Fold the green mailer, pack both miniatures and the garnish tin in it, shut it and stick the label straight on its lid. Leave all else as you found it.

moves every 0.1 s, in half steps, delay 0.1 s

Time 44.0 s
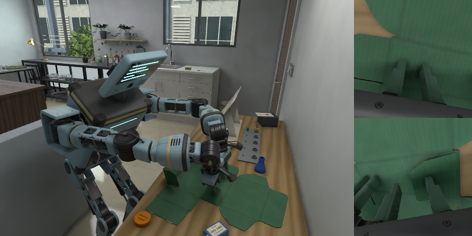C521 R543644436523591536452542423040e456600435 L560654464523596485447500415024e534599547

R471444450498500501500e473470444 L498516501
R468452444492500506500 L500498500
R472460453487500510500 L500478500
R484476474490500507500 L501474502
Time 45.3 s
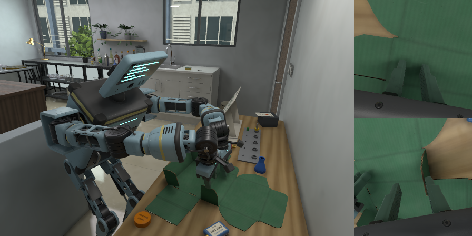C521 R536632424518594529451534420040e452592428 L560651465522597486447500415024e534597548

R475502489497500503500 L491496509503502503500
R451504478496500506500 L483490516507504506500
R438506469494500507500 L480486520510504507500
R430506470494498507500 L474486525510504508500
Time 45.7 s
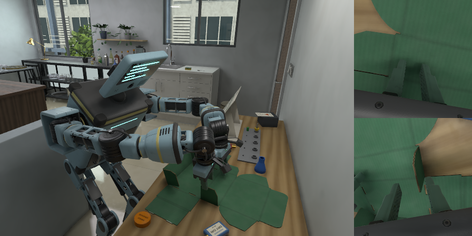C521 R531632422516595527450532420040e447594420 L559650466520597488446501416024e535597548

R414512464491498509500e421502422 L463488534509502511500
R399520456489500509503 L453492541508502512500
R394528456486502508500 L444500541508502512500e506490532
R402546459484500509519 L445510538507498515503e505498526
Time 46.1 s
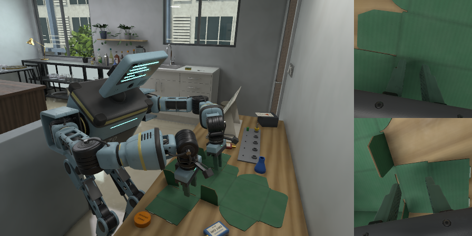C521 R513634414511597520449523417043e431595403 L551647473513599494444502417024e536595552

R416568465483500510500 L449522528508492518500
R441574476484500509513 L462532517508492518503
R473564488 L482534508
R494544496 L495528502
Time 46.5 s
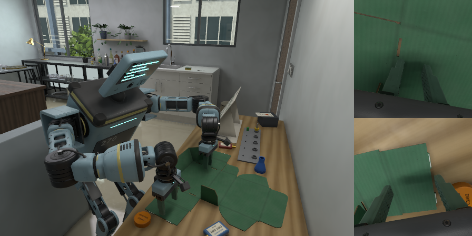C521 R494649407505600507447509416070e416601394 L540652479500600500447500415030e536598556

R500526500 L500518500
R500514500 L500512500
R500512500 L502514499
R500514500 L502516499
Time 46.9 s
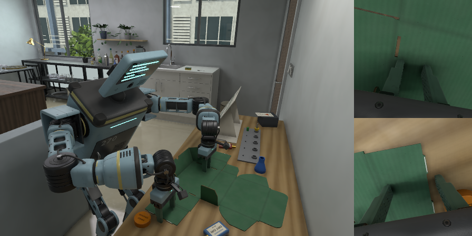C521 R494653407505600507447509416070e416602394 L540655480500600500447500415030e536599556

hold
R500514500
hold
hold
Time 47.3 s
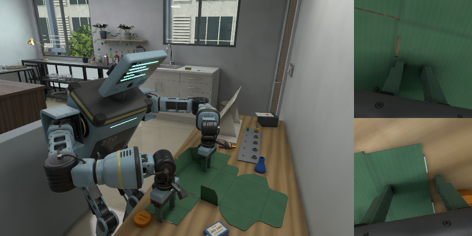C521 R494653407505600506447507415070e416602394 L540655480500600500447500415030e536599556

R506510508
R511508515
R515506519
R516506521
R511506515
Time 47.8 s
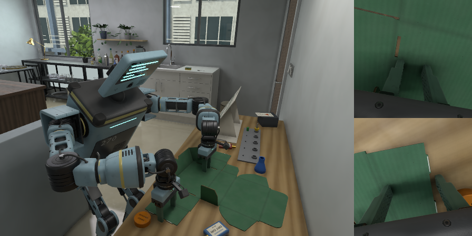C521 R496653408504600505447507416071e418602395 L540655480500600500447500415030e536599556

hold
R506500508
R505494506
R506486508
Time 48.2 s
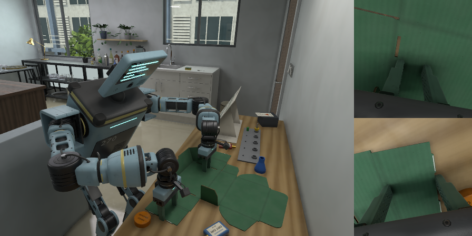C521 R496653409504600506447507416071e418602395 L540655480500600500447500415030e536599556

R506480508
R509472511e501480502
R512464517
R516460521
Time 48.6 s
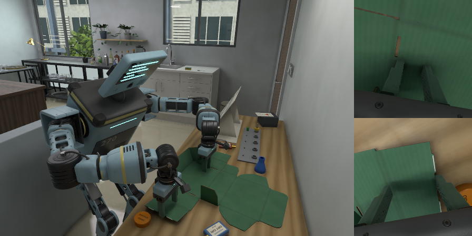C521 R496647410504600506447507416071e419599395 L540655480500600500447500415030e536599556

R519462527
R520468530
R519472529 L500518500
R517482523
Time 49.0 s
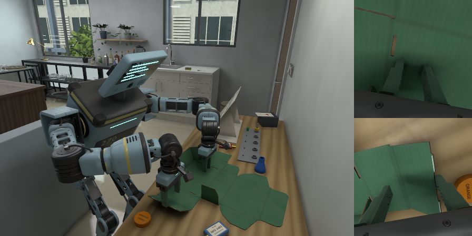C521 R499640414504600506447508416071e422595397 L540655480500600500447500415030e536599556

R509494511
R491510484508498494500
R477528458516498491489
R471558451519500489500
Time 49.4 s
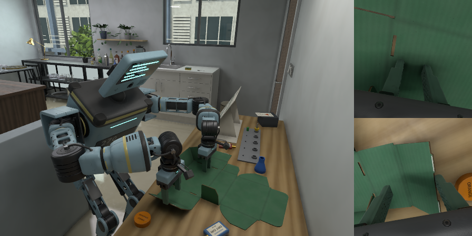C521 R498640413506599510448511416070e421596397 L540655480500600500447500415030e536599556

R478574462517500490500e447544476
R488554479510500493500
hold
hold
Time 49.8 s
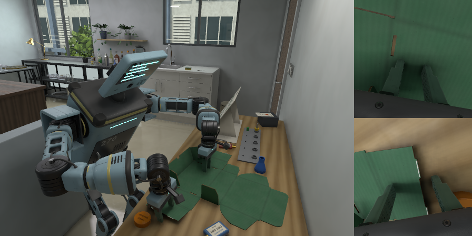C521 R494652406512597519448523417060e411604392 L540655480500600500447500415030e536599556

R502502499
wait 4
R503502497
hold
hold
hold
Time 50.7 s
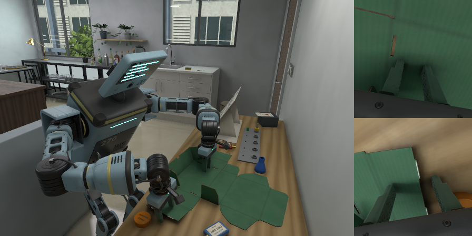C521 R494652406512597519448523417060e411604392 L540655480500600500447500415030e536599556

R509500509505500498500
R515498518510500493500
R511498515512500492500
R504496505512500492491
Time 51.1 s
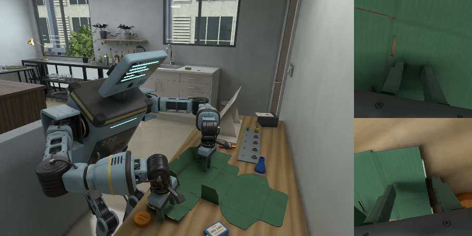C521 R496651408515596523449528419060e411605392 L540655480500600500447500415030e536599556

R503490503508500494500
R506484504504500498500
R508478507486500508500
R509472511467500519494
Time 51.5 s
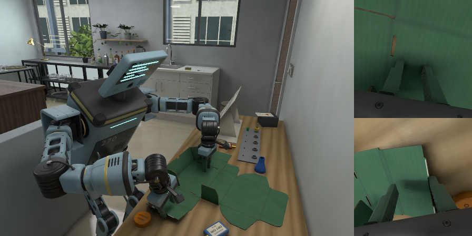C521 R496649409517595527449532420051e410605391 L540655480500600500447500415030e536599556

R515466519454498530500
R523466531446498536500e594436558
R526468539445500534500e601438573
R531474543450500529495e596452582
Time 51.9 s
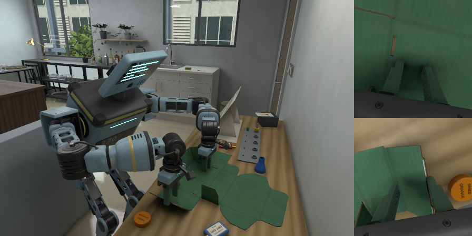C521 R499640414492599488447485416046e430591403 L540655480500600500447500415030e536599556

R532486547460500523500e584460585 Le501508502
R534500551471500518500e571462584
R533510549492498506500e541476556
R531516545512498492500e516496521
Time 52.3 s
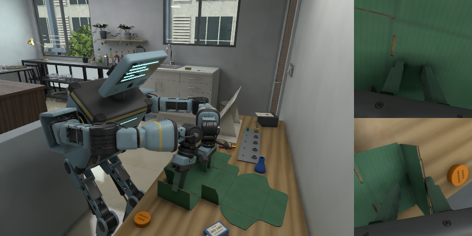C521 R506639425480593468451462421041e444584419 L540655480500600500447500415030e536598556

R525524537534500478500e485514476
R520526530550500469500e461532443
R515526524559500465500e443552427
R513528518559500465500e437568428
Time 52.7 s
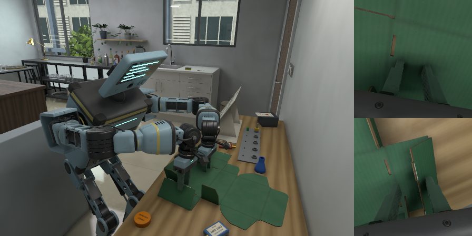C521 R510643431496600493447492415041e441587414 L540655480500600500447500415030e536599556

R509520511551500468500e441560441
R505516506543500474500e450552457
R503506503526500484500
R503502501
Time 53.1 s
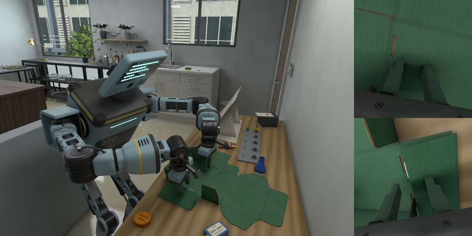C521 R511646433518594527450533420041e428599401 L540655480500600500447500415030e536599556

R500478500504500498500
R498452495505500498524
R491448480499500503500
R483464468490500507540
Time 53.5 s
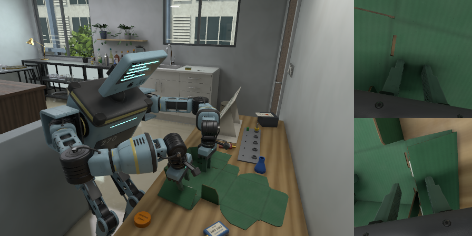C521 R511639432520593531451536421048e426599400 L540655480500600500447500415030e536598556

R481504463481500511535
R480546465478500514540
R493582485475500518526e522510514
R505596506474500516500e540518526
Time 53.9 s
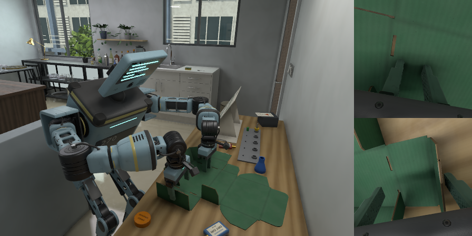C521 R507646426509598515448517417110e427597400 L540655480500600500447500415030e536599556

R509564511483500510500e530510522
R504522505e510502508
hold
hold
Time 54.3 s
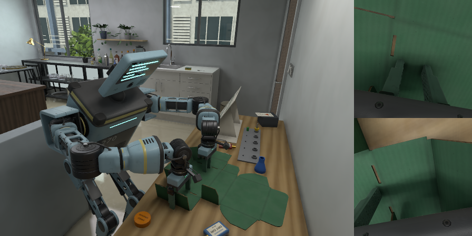C521 R507653427504600506447507416110e431598403 L540655480500600500447500415030e536598556

R509508511 L500520500
R516506521 L500522500
R519506527
R516506521
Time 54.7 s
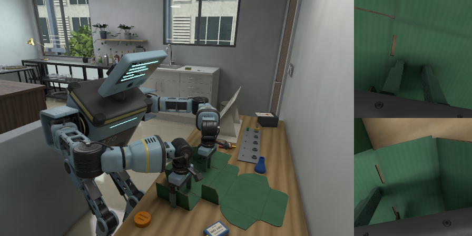C521 R509653429504600505447507416110e433598405 L540655480501600500447500415030e536599556

hold
hold
R506500508
R506494508
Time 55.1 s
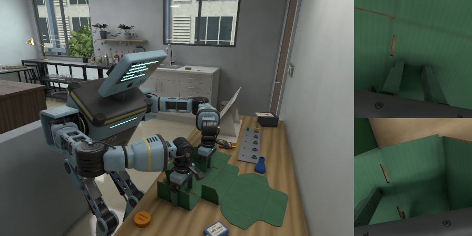C521 R510653430504600505447506416110e434598406 L540655480501600500447500415030e536599556

R506484508
R507476510
R510468513
R512460517
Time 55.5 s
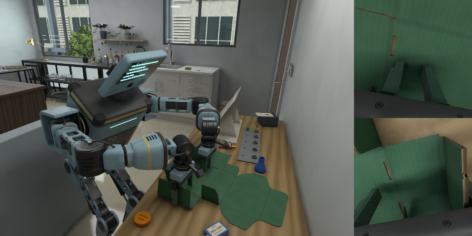C521 R510649431504600506447507416110e434596406 L540655480500600500447500415030e536599556

R516454521508498494500
R519454527514498492500
R520458530519498489500
R521462532522498486500e496492495
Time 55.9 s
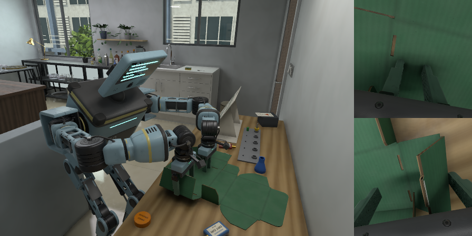C521 R512639434508599512447514416110e435593407 L540655480501600500447500415030e536599556

R521470532524500485500
R522472530524500485500
R519480527521500488500
R515488519516500491500
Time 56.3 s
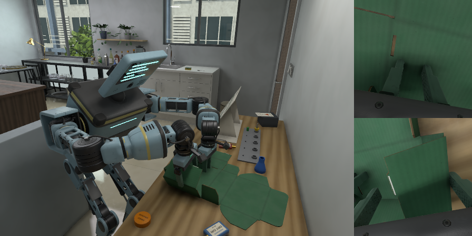C521 R516633440517595525450530419110e434593406 L540655480500600500447500415030e536599556

R509494511
R503500503
R493514484492500506500
R479528463482500513500
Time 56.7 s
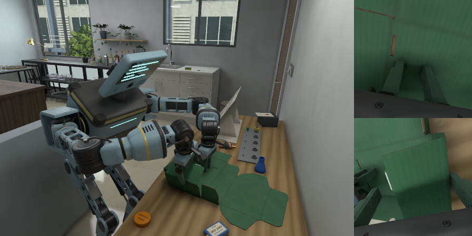C521 R516633441518595527450533420110e433594405 L540655480500600500447500415030e536599556

R470534448480500514500
R467526442482500513500 L501516502
R480480461488500508500e491476495 L502482505
R495426485e499452507 L507440510e500468509
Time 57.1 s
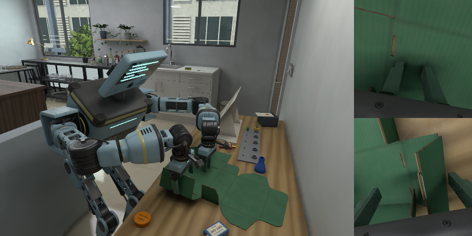C521 R510636431510598515448518417110e431592404 L540654480500600500447500415030e537598556

R500396500e505446515 L506402508e496448506
R499398503e506450517 L502398504
R498444501e506470513 L498442501
R502480499e500488504
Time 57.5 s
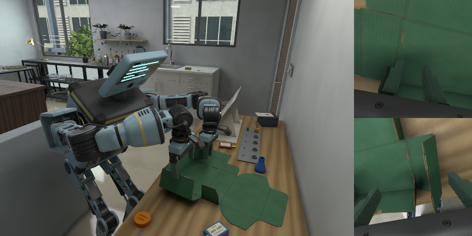C521 R510617431510598515448518417110e432582407 L541636481500600500447500415030e536589557

L502500499
hold
hold
hold
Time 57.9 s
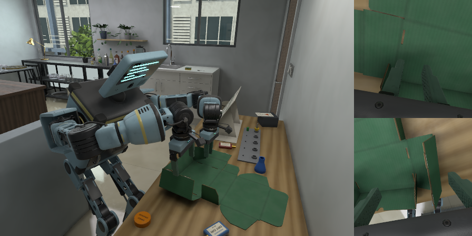C521 R510617431510598515448518417110e432582407 L541635481500600500447500415030e536589557

L500502500
R500500500
L500502500
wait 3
R540516519492502497500 L541516503497498503500
R580530536486504493460 L585530508496498506500
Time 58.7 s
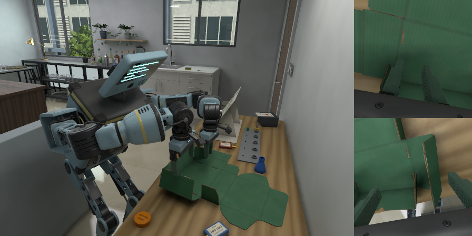C521 R511617431510598514448517417110e434582409 L541636481500600500447500415030e536590557

R595540536484502490460 L610536514494498507500
R588546515483502488460 L610530514495500502540
R575564492481500487460 L594526510494502501500
R566584481476500487460e534530537 L574528508
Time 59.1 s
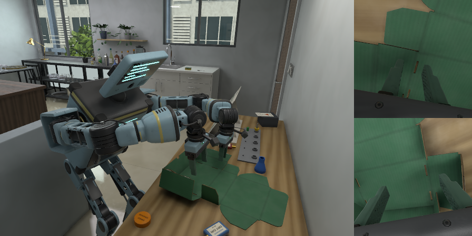C521 R529626436517599502447511416068e447586421 L564643484496600496448494415045e536596556

R556600479476500491464 L549528506496500500500
R545602484480500494500 L525528502496500500500
R525588491488500497500 L511532500e501510502
R507564497 L502540499
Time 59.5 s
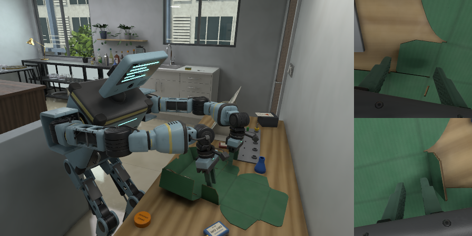C521 R540647433522597488447501415025e452595428 L573649485495600492448491415070e536599555

R501538497 L499532498
R500522500 L500520500
R500516500 L502510499
R500520500 L502512499
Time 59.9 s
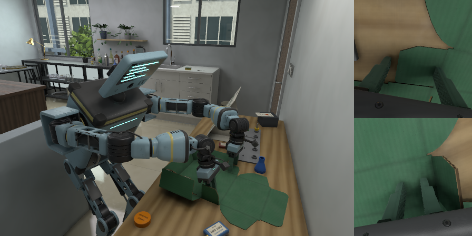C521 R541653432523596486447501415025e452598428 L573654485496600492448491415069e536601555

hold
hold
L496510491
L490508483
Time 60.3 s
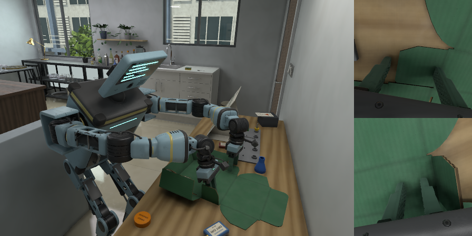C521 R541653432523596486447501415025e452598428 L573654485496600493448492415069e536601554

L487506477
L488506479
L493506485
hold
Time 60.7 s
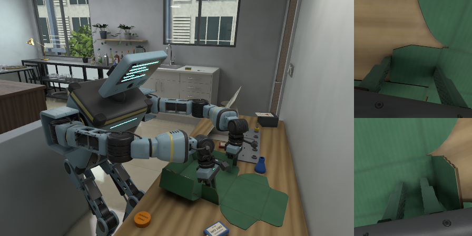C521 R541653432523596486447501415025e452598428 L571655482497600494448493415070e536601552

L496500491
L496494491
L495488489
L495482489496500502500
L493474485
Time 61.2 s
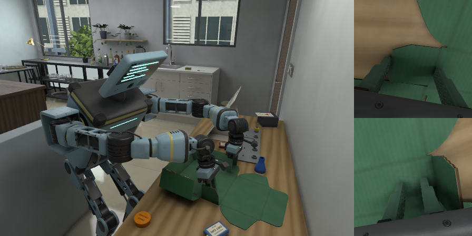C521 R541653432523596486447501415025e452598427 L571653482496600494448493415071e536600552

L490466483
L487464477
L487470475
L488482479
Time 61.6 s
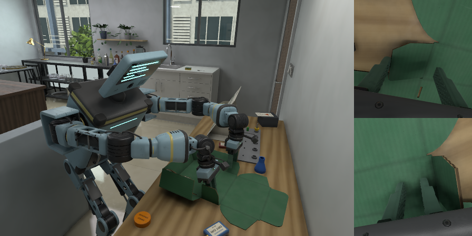C521 R541653432523596486447501415025e452598428 L570646481497600493448493415071e535597550

L492494488
L505510506490502507500e506506524
L518524525485500511489e510512542
R500520500499500503500 L520544530483500512500
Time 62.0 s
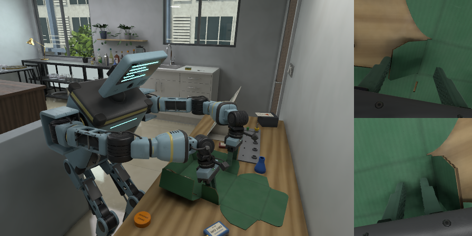C521 R541653432523596486447501415025e452598428 L570644480495599491448490415070e535596551

L518550525483500510500
L510538513490500507500
hold
hold
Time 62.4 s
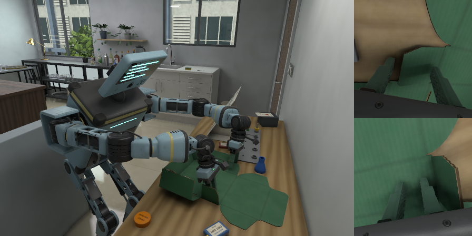C521 R541653432523596486447500415025e452598428 L573653486489597481449478417059e537602559

hold
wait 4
L504502498
hold
hold
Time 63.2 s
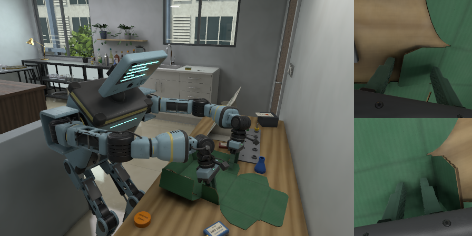C521 R541653432523596486447500415025e452598428 L573653485489597481449478417059e537602559

hold
L499502492495500504500
L496500486490500507500
L498498490488500508500
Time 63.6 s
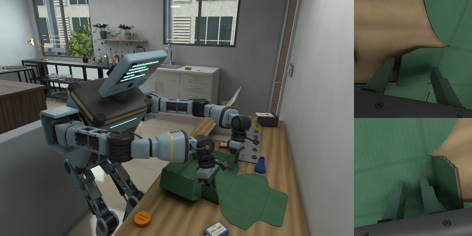C521 R541653432523596486447500415025e452598428 L573653484486596477450474418059e537603559

L500498496488500508491
L501494497490500507500
L499488494494500505500
L499476494490500507500
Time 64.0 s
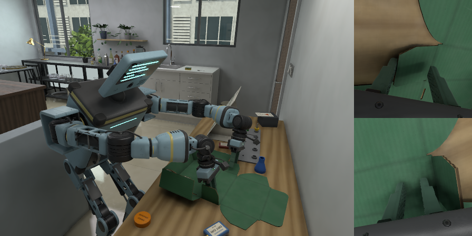C521 R541653432523596486447500415025e452598428 L572651483482594471451466420050e537604561

L499468492484500509489
L493464484
L485464472
L478464462498502501500
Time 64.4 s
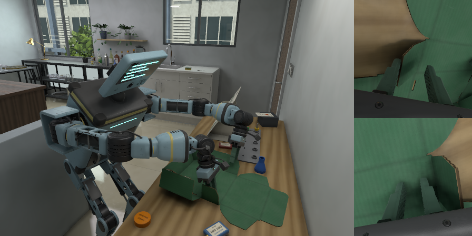C521 R541653432523596486447500415025e452598428 L570643480478591464453458422040e537602561

L477472458
L473486455
L471496451e495490469
L474508452
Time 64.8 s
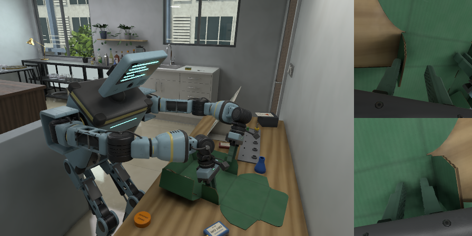C521 R541653432523596486447500415025e452598428 L565639472478591464452457423040e537601556

L476518456
L478528462
L480534465
L488538473
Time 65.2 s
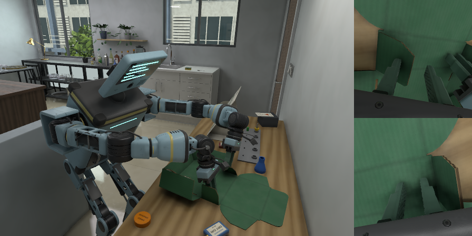C521 R541653432523596486447500415025e452598428 L559643462478591464452458423040e535602549

L492538482
L495530489
L499522492
hold
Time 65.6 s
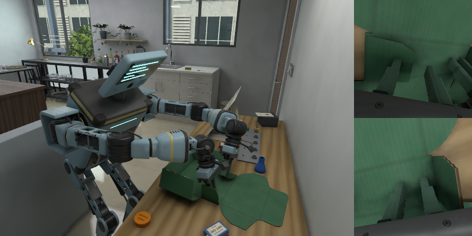C521 R541653432523596486447500415025e452598428 L558650460478591464452458423040e534605547

L502500499
L508476507
L512452517
L524442533e506466524
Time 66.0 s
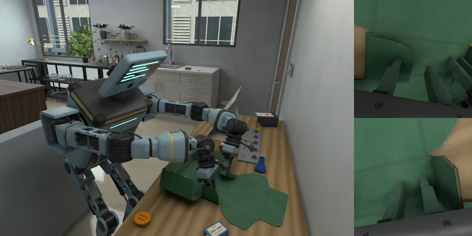C521 R541653432523596486447500415025e452598428 L559646461478591464452458423039e534604547

R500518500 L532444547502500499500e507464530
R502500499 L535452552509500496500
R501482497 L530462546514500492500
R501478497 L519478527512500492500
